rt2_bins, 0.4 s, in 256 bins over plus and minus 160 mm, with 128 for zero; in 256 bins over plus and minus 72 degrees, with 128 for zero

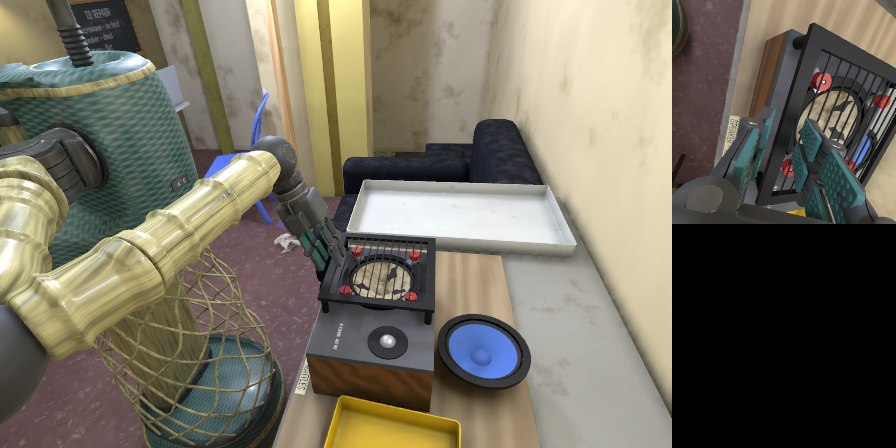R 612 -91 1059, 37 3 -93, 93 8 37, 31. Base. Camera 854 -664 1551, -30 78 -56, 95 31 -8

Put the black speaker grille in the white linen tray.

0 130 128 124 128 128 128 184 128 128 128
